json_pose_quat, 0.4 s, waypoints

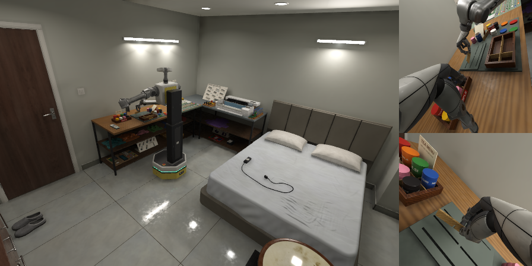R 661 63 94, 1 -2 -100, 96 27 0, 0, tips 18 46 133, 25 61 134, 7 60 133, -11 43 72. L 490 361 182, 0 0 -100, -69 72 0, 104, tips 9 10 133, 25 -112 135, 6 -113 135, -11 -113 131. Base. Camera -1954 1803 1179, 55 -72 -43, -78 -63 5
{"right": {"position": [0.661, 0.063, 0.094], "rotation": [0.008, 0.603, 0.797, -0.005], "gripper": 0.000, "thumb": [0.018, 0.046, 0.133], "index": [0.025, 0.061, 0.134], "middle": [0.007, 0.060, 0.133], "ring": [-0.011, 0.043, 0.072]}, "left": {"position": [0.490, 0.361, 0.182], "rotation": [0.002, 0.374, -0.927, 0.000], "gripper": 0.104, "thumb": [0.009, 0.010, 0.133], "index": [0.025, -0.112, 0.135], "middle": [0.006, -0.113, 0.135], "ring": [-0.011, -0.113, 0.131]}, "base": [0.000, 0.000, 0.000]}

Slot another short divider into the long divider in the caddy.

{"right": {"position": [0.597, 0.048, 0.107], "rotation": [0.014, 0.396, 0.918, -0.021], "thumb": [0.022, 0.065, 0.124], "index": [0.024, 0.051, 0.130], "middle": [0.006, 0.052, 0.128], "ring": [-0.011, 0.044, 0.071]}, "left": {"position": [0.490, 0.361, 0.183], "rotation": [0.001, 0.375, -0.927, 0.000], "middle": [0.007, -0.113, 0.135]}}
